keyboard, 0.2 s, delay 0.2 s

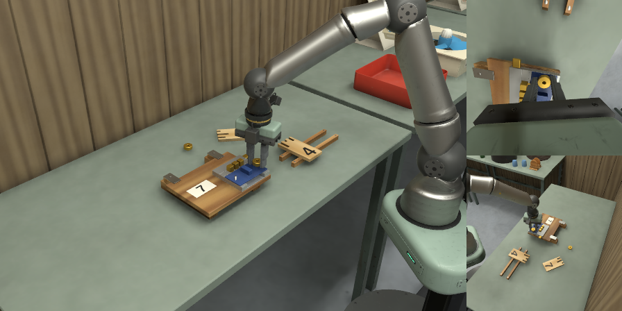R 64 747 1118, 0 100 -1, 88 0 -48, 25. Base. Camera 1641, 0 55 84, 100 0 0

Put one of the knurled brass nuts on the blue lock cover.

> z11
